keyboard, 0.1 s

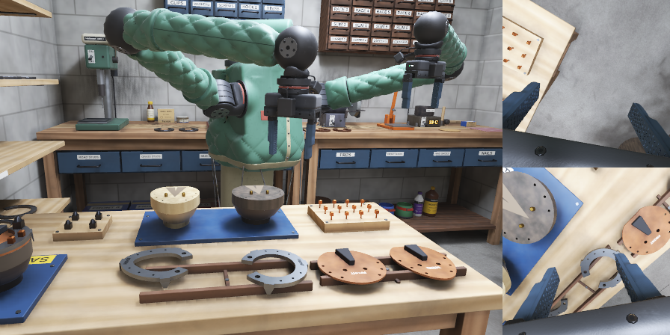R 87 146 759, 0 100 1, 89 1 -46, 70. L 497 57 1061, 0 100 0, 90 0 43, 110. Base. Camera 1198, 1 24 97, 100 -2 0

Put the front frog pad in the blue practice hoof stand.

R> d15 f15 s9 e6
